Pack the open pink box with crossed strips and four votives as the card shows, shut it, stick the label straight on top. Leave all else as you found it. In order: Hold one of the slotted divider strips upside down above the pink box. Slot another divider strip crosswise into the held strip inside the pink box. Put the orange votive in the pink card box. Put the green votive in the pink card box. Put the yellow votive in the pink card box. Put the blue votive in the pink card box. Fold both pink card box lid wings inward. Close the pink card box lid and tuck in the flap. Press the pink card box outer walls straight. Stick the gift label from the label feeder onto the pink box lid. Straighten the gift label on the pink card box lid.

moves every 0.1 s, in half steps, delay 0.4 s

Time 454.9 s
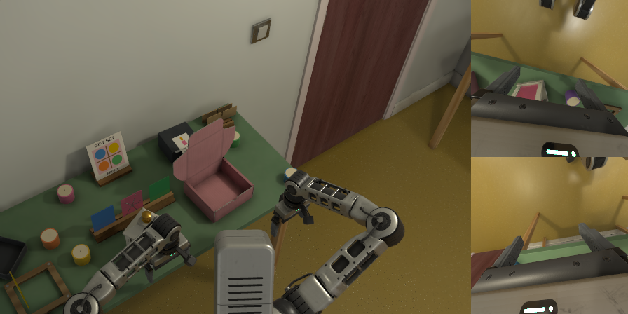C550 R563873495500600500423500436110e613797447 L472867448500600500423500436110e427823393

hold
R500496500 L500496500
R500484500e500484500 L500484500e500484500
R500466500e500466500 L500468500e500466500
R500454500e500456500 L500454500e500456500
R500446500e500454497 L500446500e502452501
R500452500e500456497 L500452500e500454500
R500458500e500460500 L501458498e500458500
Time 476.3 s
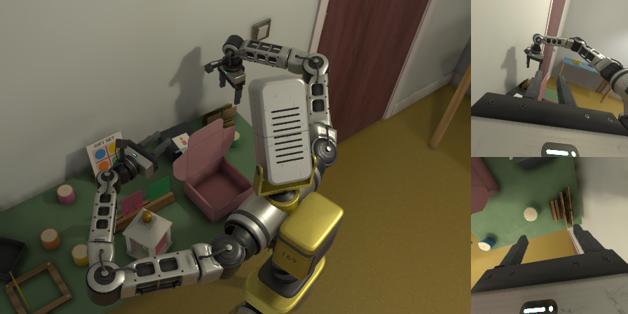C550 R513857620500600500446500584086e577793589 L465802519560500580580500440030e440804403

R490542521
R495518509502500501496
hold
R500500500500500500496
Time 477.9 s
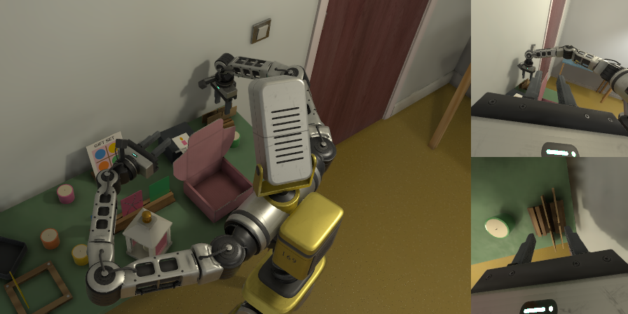C550 R509883630500600500444500583054e564806590 L465802519560500580580500440030e440804403

hold
R500500500500500500496
hold
R500500500500500500496
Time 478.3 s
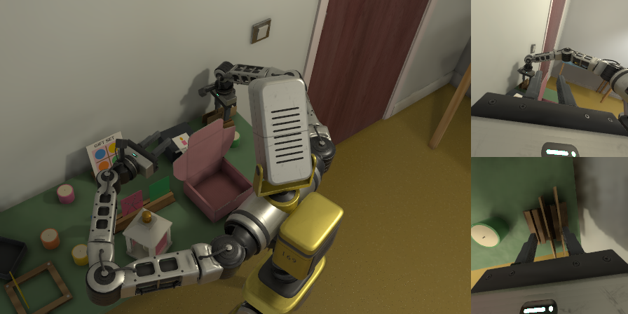C550 R509891630500600500443500582046e563811589 L465802519560500580580500440030e440804403

hold
R500500500500500500496
hold
R500500500500500500496
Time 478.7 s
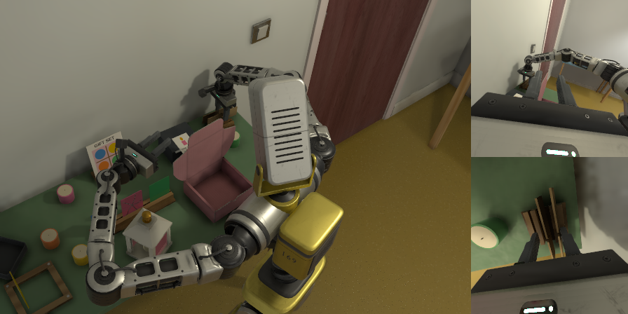C550 R509891630500600500443500582038e562811589 L465802519560500580580500440030e440804403

hold
R500500500500500500496
hold
R500500500500500500496
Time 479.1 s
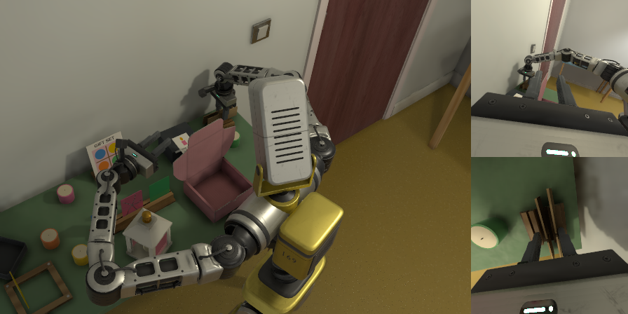C550 R509891630500600500443500582030e562811589 L465802519560500580580500440030e440804403

hold
R501500498500500500496
hold
R502500501500500500496
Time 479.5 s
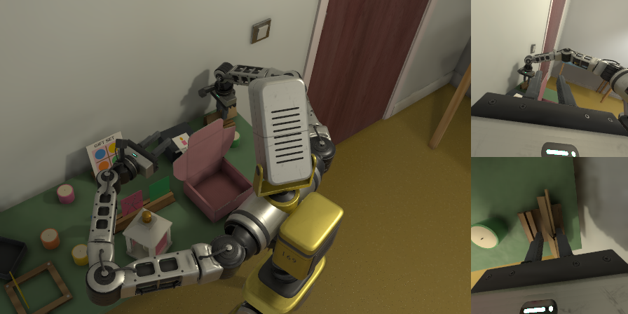C550 R509891630500600500443500582022e562811589 L465802519560500580580500440030e440804403

hold
R500500500500500500496
R498500499
R500500500500500500497
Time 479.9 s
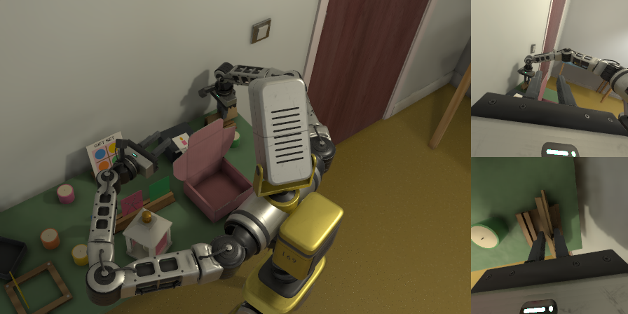C550 R509891630500600500443500582014e563811589 L465802519560500580580500440030e440804403

hold
hold
hold
hold
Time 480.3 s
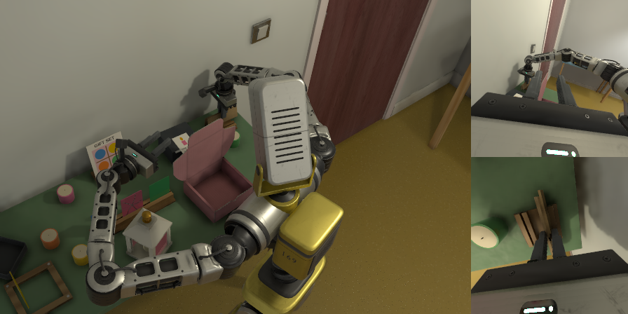C550 R509891630500600500443500582011e563811589 L465802519560500580580500440030e440804403

hold
hold
hold
hold
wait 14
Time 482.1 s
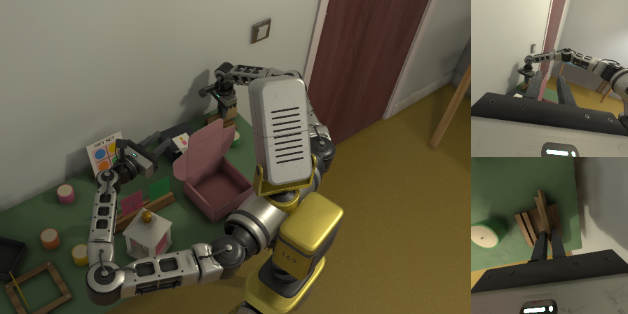C550 R509891630500600500443500582010e563811589 L465802519560500580580500440030e440804403

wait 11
R500488500e500486500 Le500500500
R500470500
R497446500
R498430496
R490422475
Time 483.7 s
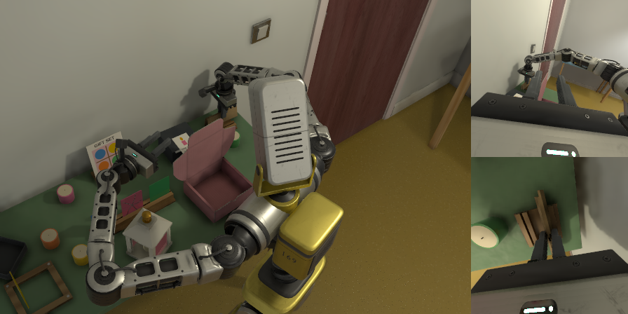C550 R509890630500600500443500582010e563810589 L465802519560500580580500440030e440804403

R482424450500498500500
R475426431500496500500
R473428421500496500500
R472430418499496502500
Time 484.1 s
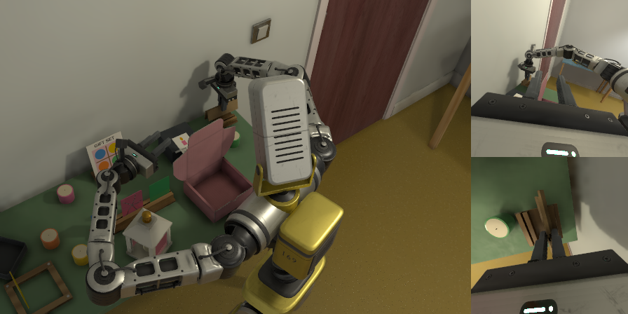C550 R508877628500600500443500582010e566802590 L465802519560500580580500440030e440804403

R471432420e498458490
R470430419497496500500
R471430417 L500500500
R471430417500496500500
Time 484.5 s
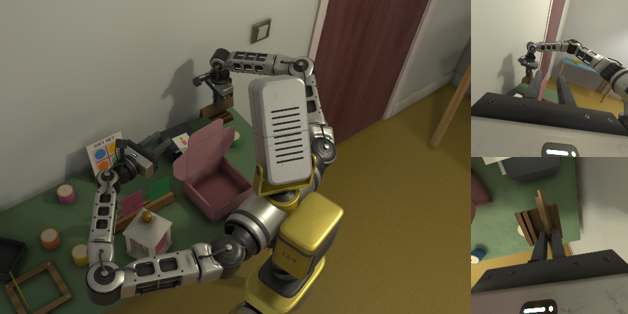C550 R502861612499600500441499581010e570793589 L465802519560500580580500440030e440804403

R471430420500496500500
R472430418497494500500
R472432418497492500500e474458475
R472432418500492500500
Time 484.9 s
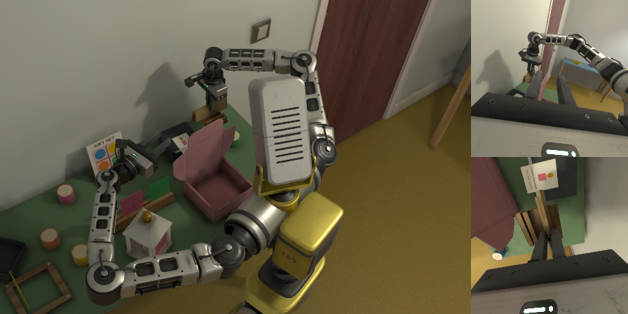C550 R496845594499600500439500579010e568785586 L465802519560500580580500440030e440804403

R472432416500492500500
R474432414500490500500
R475434415500490500500
R475436415500488500500
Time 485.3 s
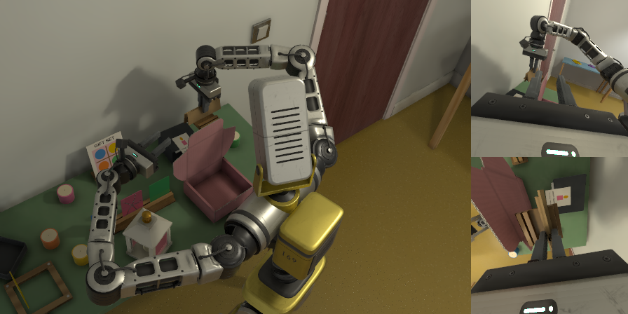C550 R490830576499600499435500576010e562776581 L465802519560500580580500440030e440804403

R476434414498486499500
R478436415498486499500e462462452
R478440418500484500500
R482454435500486500500
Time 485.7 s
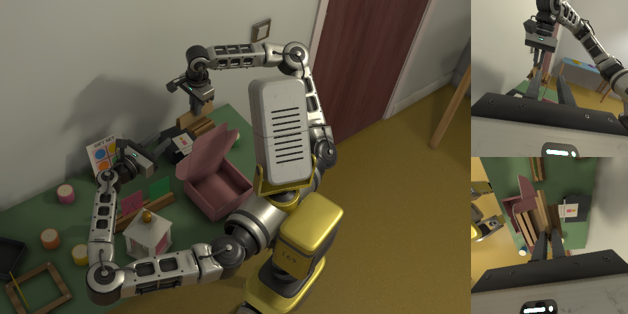C550 R484816557499600500429499570010e555768573 L465802519560500580580500440030e440804403

R490470457500492500500
R494484479500496500500
hold
hold
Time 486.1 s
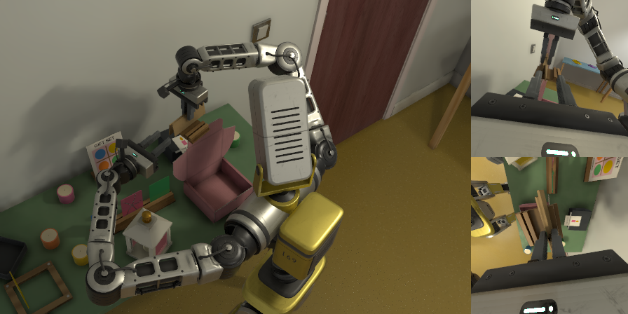C550 R480803540500600500421500562010e547761563 L465802519560500580580500440030e440804403

hold
hold
hold
hold
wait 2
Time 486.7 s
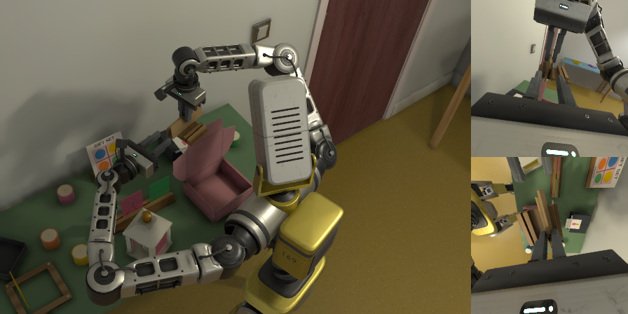C550 R479801537500600500420500561010e546760561 L465802519560500580580500440030e440804403

hold
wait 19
R501502517500502500500
R500506537500506500500
R499512560499508502500
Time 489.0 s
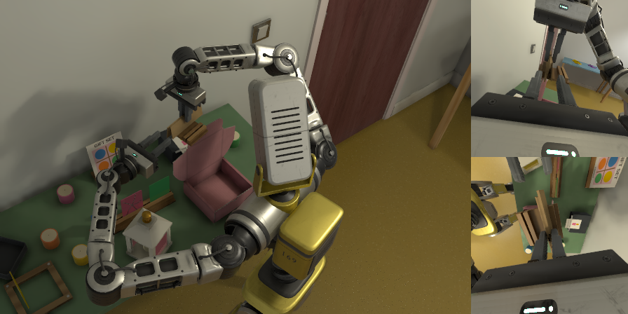C550 R479801537500600500420500561010e546760562 L465802519560500580580500440030e440804403

R500516577499510502500
R502522584499512502500
R503524582500512500500
R506530579500512500500e516518524
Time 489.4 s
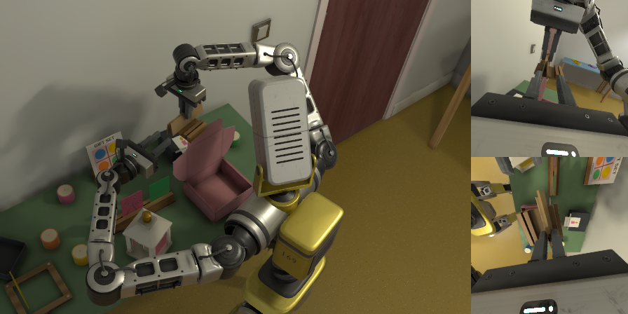C550 R479802545499600500423500563010e547762565 L465802519560500580580500440030e440804403

R509534579500510500500e519518524
R512538579500510500500
R513540574499510502500
R514544570500508500500
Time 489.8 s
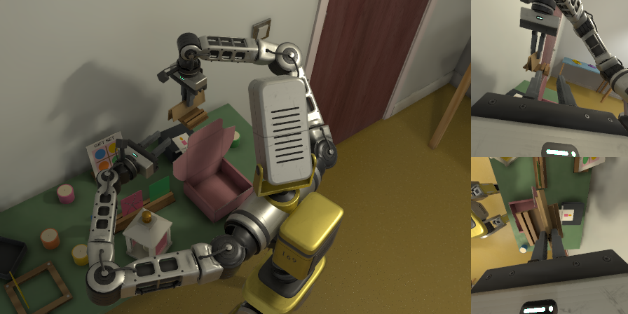C550 R480808562499600499429500570010e551767571 L465802519560500580580500440030e440804403

R518548568500506500500
R521552565500506500500
R522552564500508500500
R522556561
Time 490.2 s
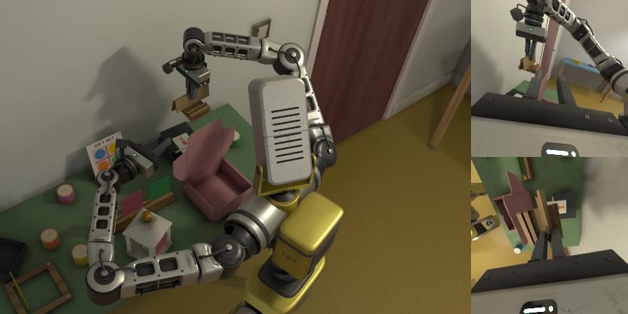C550 R483817579499600498434500575010e555773577 L465802519560500580580500440030e440804403

R523558556502504501500
R524560555502504501500e518524516
R525560553501506498500
R527560552
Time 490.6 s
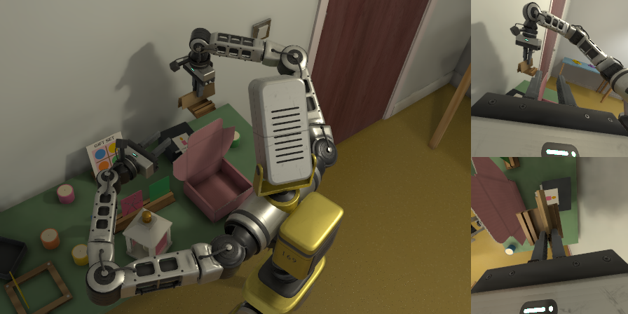C550 R487829593499600498437501578010e559780582 L465802519560500580580500440030e440804403

R528564550500504500500
R528564550500504500500
R526564549
R528564548501502498500
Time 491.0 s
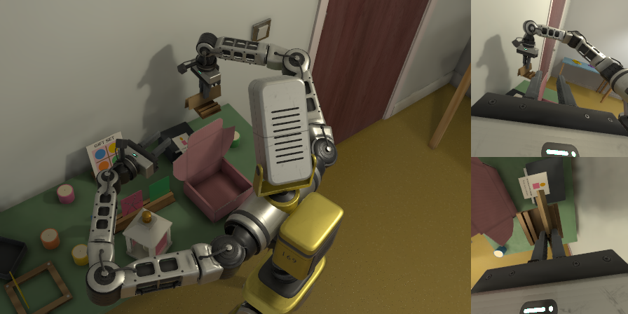C550 R493842605499600499440500580010e563786585 L465802519560500580580500440030e440804403

R528566548501504498500
R528566548
R528564548500502500500
R528564548501504498500
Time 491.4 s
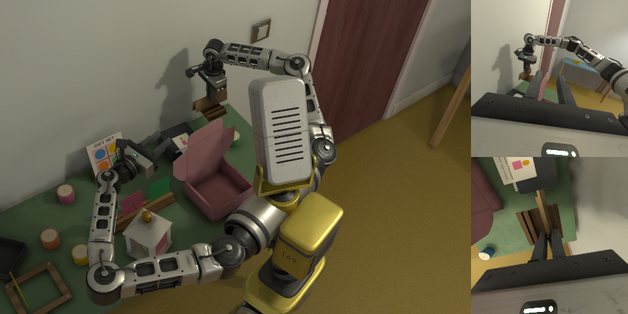C550 R499857616499600499442500581010e565793588 L465802519560500580580500440030e440804403

R525564545
R515560531
R508556518e489524498
R503552505502502501500
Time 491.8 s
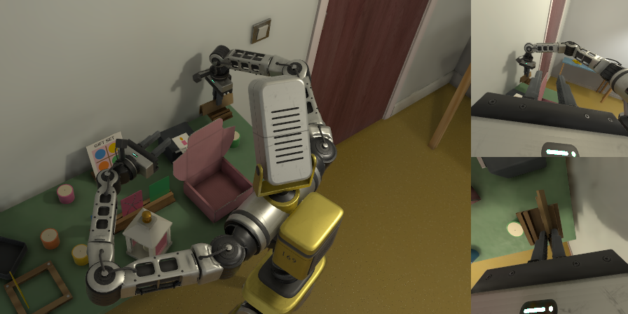C550 R505871626500600499444501583010e565801589 L465802519560500580580500440030e440804403

R502546501
R500536500500500500500
R500526500
R498518499
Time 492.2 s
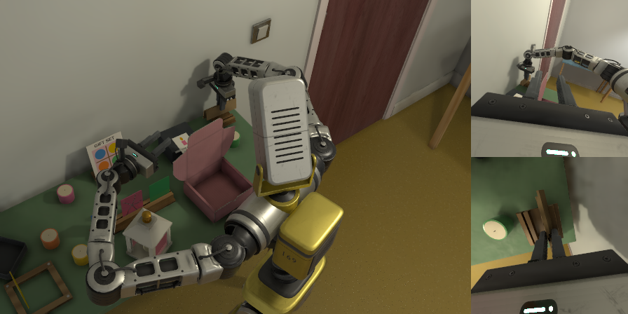C550 R507884631500600500445500583010e562807589 L465802519560500580580500440030e440804403

R498512499500500500516
hold
R500502500
hold
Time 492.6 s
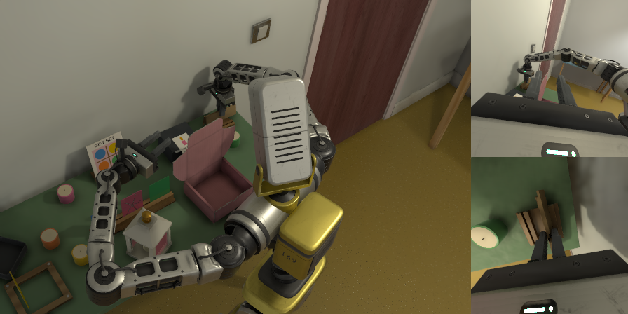C550 R507890631500600500445500583010e561811589 L465802519560500580580500440030e440804403

R500498500
R500488500
R502476501
R502464501
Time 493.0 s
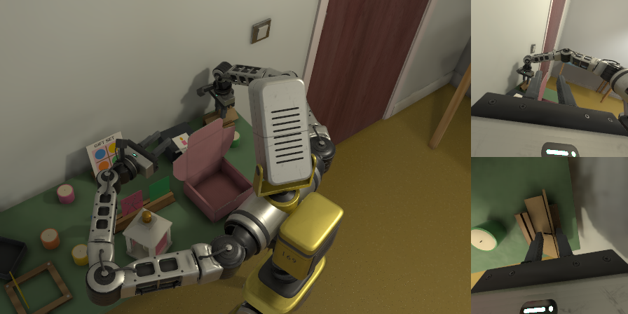C550 R507891631500600500445500583026e560811589 L465802519560500580580500440030e440804403

R506460502
R525468514
R544478525
R555486531
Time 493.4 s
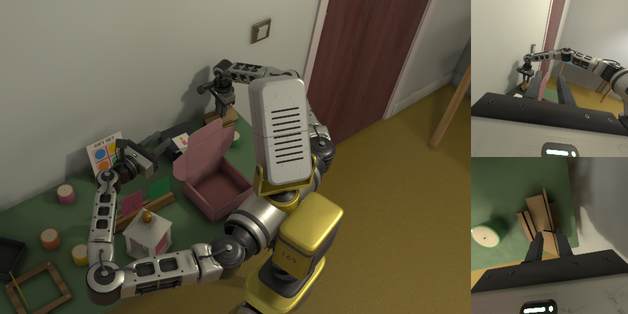C550 R507886631500600500445500583026e562809589 L465802519560500580580500440030e440804403

R556490530
R546494523
R533496517
R515498510
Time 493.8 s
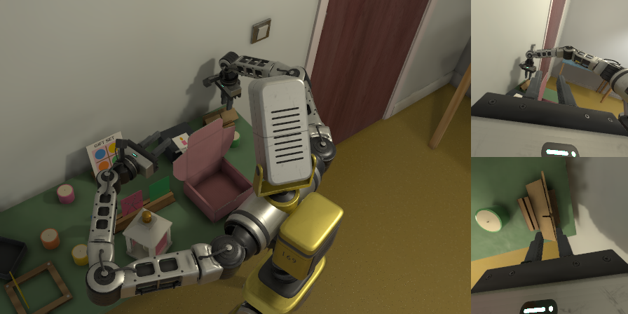C550 R516881635500600500445500583026e568806590 L465802519560500580580500440030e440804403

R505500504
hold
hold
R487500494
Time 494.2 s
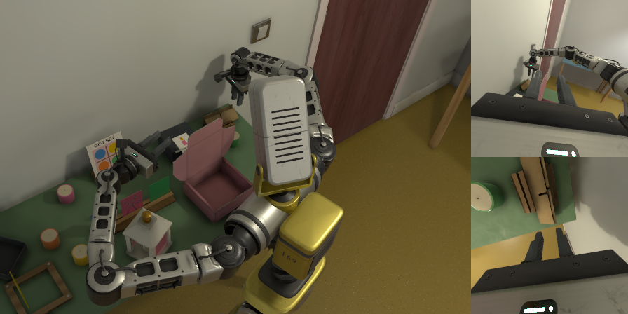C550 R523880640500600500445500583026e573806591 L465802519560500580580500440030e440804403

R472502487
R450504478
R437506472500498500500
R434510472e451500490
R441516476
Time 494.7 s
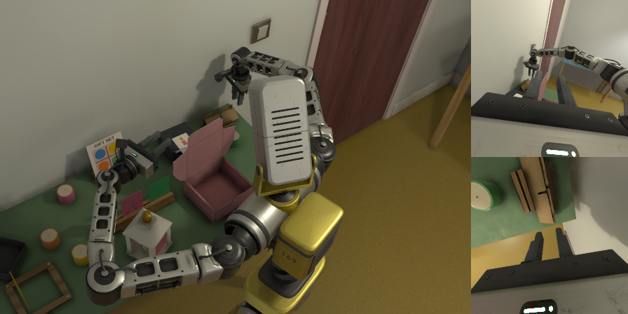C550 R521880639500600500445500583026e571806591 L465802519560500580580500440030e440804403

R463524484
R482534493
R496534499
R500528500
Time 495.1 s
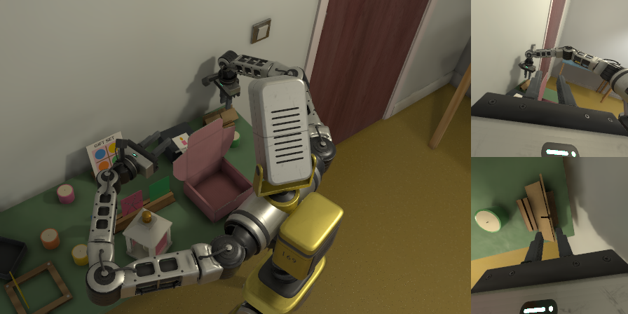C550 R508882633500600500444500583026e560807589 L465802519560500580580500440030e440804403

R502514501
hold
hold
R500500500500500500496
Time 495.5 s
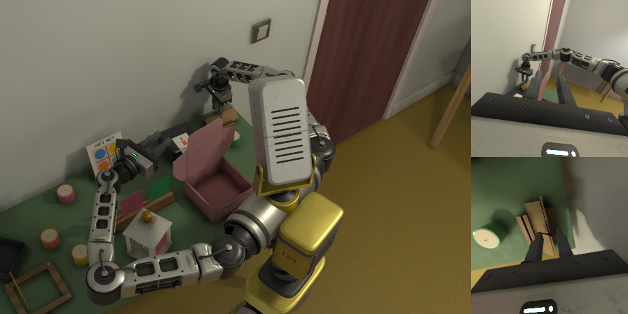C550 R505889632500600500444500583026e557811588 L465802519560500580580500440030e440804403

hold
R500500500500500500496
hold
R500500500500500500496
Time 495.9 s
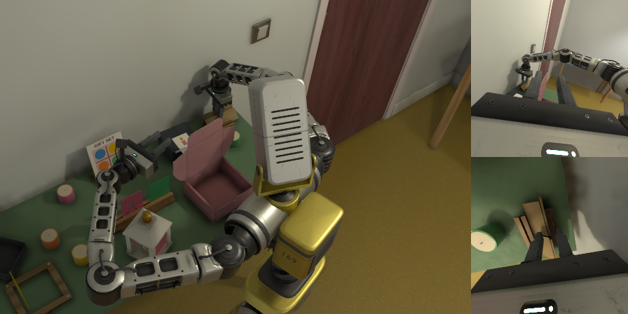C550 R505890632500600500444500583022e557811588 L465802519560500580580500440030e440804403

hold
R500500500500500500496
hold
R500500500500500500497
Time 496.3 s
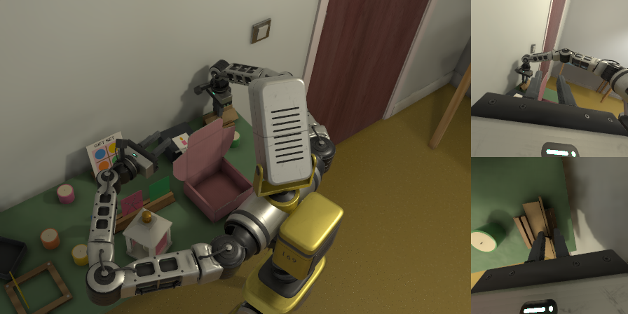C550 R505890632500600500444500583014e557812588 L465802519560500580580500440030e440804403

hold
R500500500500500500497
hold
R500492500
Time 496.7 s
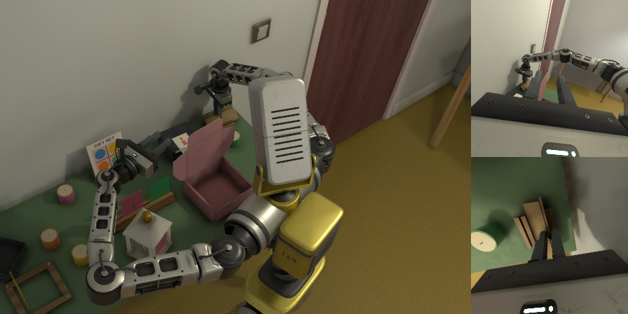C550 R505890632500600500444500583004e557812588 L465802519560500580580500440030e440804403

R500478500
R500466500
R500458500500500500506
R500450497
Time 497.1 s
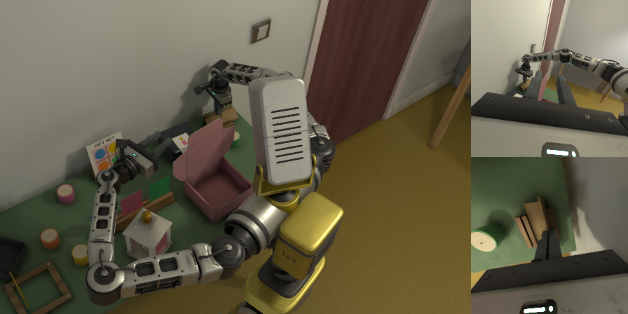C550 R505889632500600500444500583002e557811588 L465802519560500580580500440030e440804403

R498444490500498500500
R491440471
R484436444500496500500
R479434426500494500500
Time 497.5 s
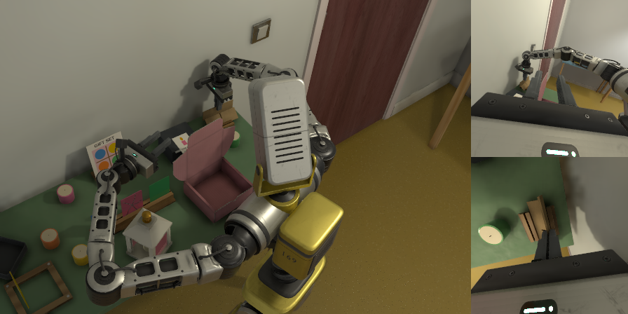C550 R505880631500600500444500583002e560806589 L465802519560500580580500440030e440804403

R477432420499494502500e518450494
R475432418497494500500
R475432418498492499500
R475432418498492499500
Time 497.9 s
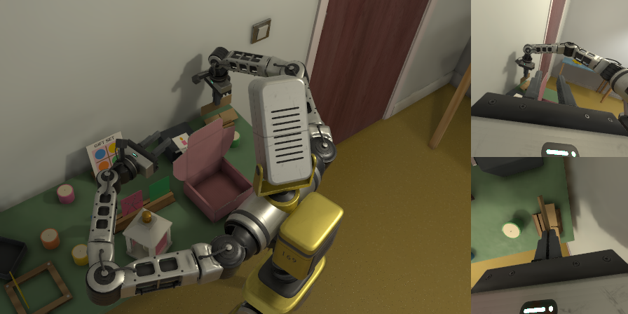C550 R501866621500600501441499581002e565798589 L465802519560500580580500440030e440804403

R477432420499494502500
R477432420499494502500
R475432421498494499500
R475434418498492499500
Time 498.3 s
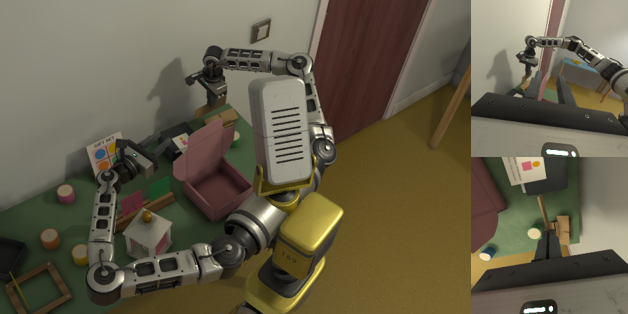C550 R497853605500600500438500578002e566790587 L465802519560500580580500440030e440804403

R475434418500492500500e478458476
R478434418500492500500
R478432418500492500500
R478434418498492499500
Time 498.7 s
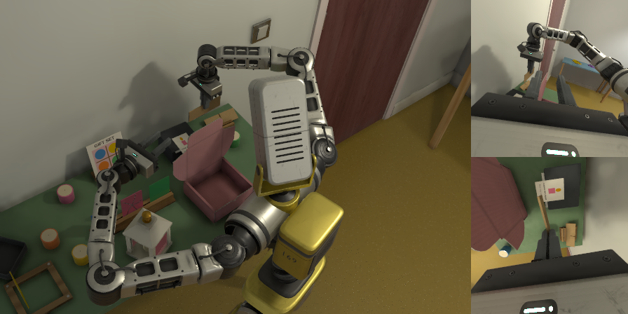C550 R491837585500600500433500574002e563781583 L465802519560500580580500440030e440804403

R478436418498492499500
R479436416499490502500
R479436416500490500500e468462457
R479438416500490500500e465462452
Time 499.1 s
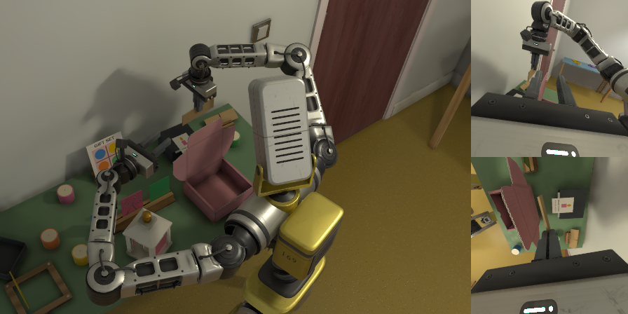C550 R487824569500600500429500571002e559774579 L465802519560500580580500440030e440804403

R479440416500490500500e465466452
R483450430500490500500
R489466451500492500500
R495482475
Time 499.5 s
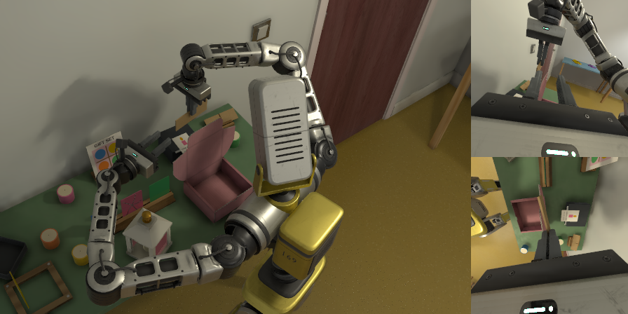C550 R482808549500600500424500565002e550764568 L465802519560500580580500440030e440804403

R498492490
hold
hold
hold
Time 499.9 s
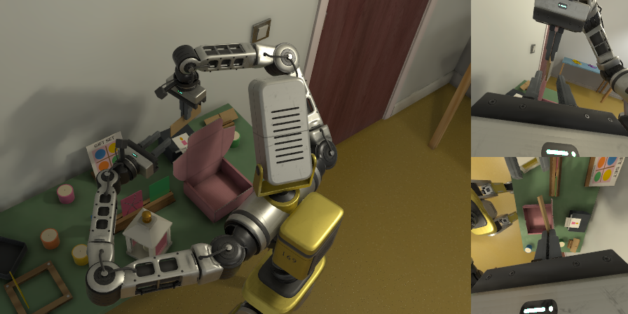C550 R479800538500600500420500561002e545760561 L465802519560500580580500440030e440804403

L508500509
L516500521
L525500532
L527500536
L524500534
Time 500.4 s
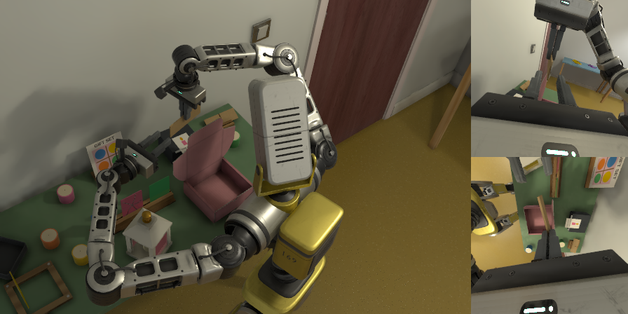C550 R479799537500600500420500561002e545760561 L465802519560500580580500440030e440804404

L518500526
L510500513
hold
L501500498
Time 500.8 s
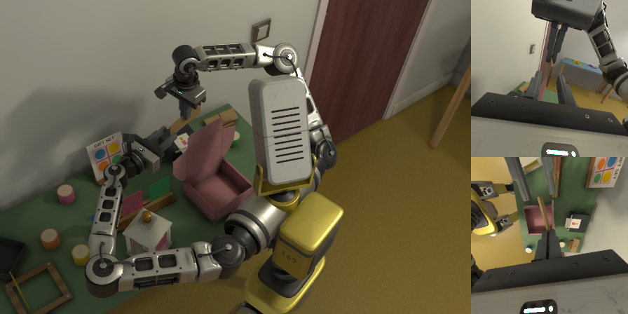C550 R479800537500600500420500561002e545760561 L471802526561500580580500439030e438804411

L501500498500500500496
hold
L500500500500500500496
hold
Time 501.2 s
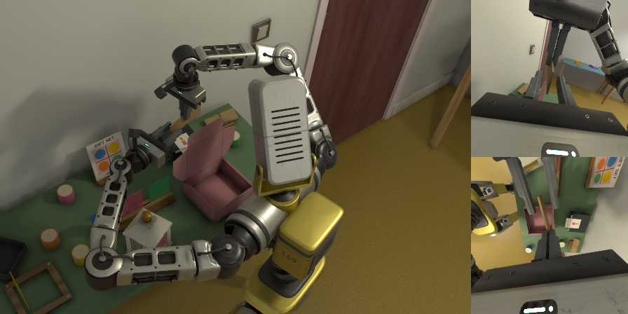C550 R479800537500600500420500561002e545760561 L472802529560500580580500440030e438804413

L500500500500500500496
hold
L500500500500500500496
hold
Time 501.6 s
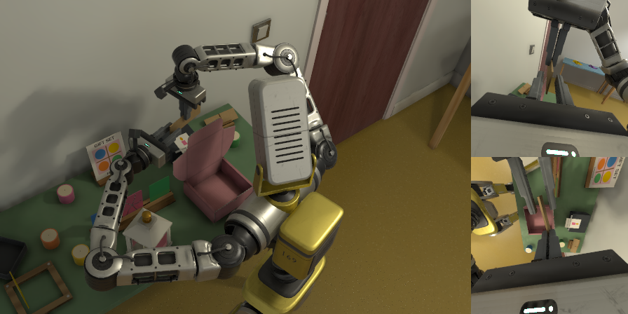C550 R479800537500600500420500561002e545760561 L473802529560500580580500440024e438804413

L500500500500500500496
hold
L500500500500500500497
hold
